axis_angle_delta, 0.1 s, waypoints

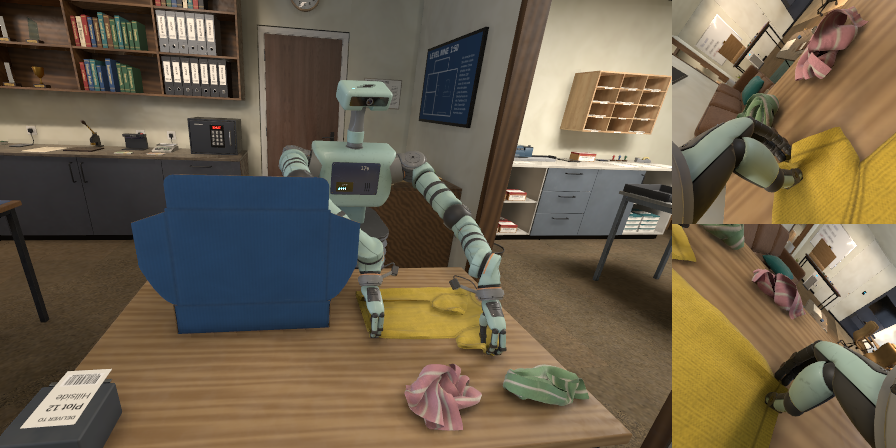R 636 -24 13, 0 1 -100, 100 -7 0, 20, tips 13 23 104, 18 55 105, 4 55 105. L 717 249 13, 0 0 -100, -100 0 0, 20, tips 13 -23 104, 18 -55 105, 3 -55 105. Base. Camera 1315 -241 566, -93 14 -35, 13 99 5

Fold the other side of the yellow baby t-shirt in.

right position: -0.2 0.0 -0.3; rotation: -0.11 -0.34 -0.93 0.5; gripper: 1.6; thumb: 0.0 0.2 0.0; index: 0.0 -0.4 0.0; middle: 0.0 -0.3 0.0
left position: -0.3 0.0 -0.4; rotation: -0.81 -0.27 0.53 0.2; gripper: 1.6; thumb: 0.0 -0.1 0.0; index: 0.0 0.4 0.0; middle: 0.0 0.4 0.0
base: 0.0 0.0 0.0
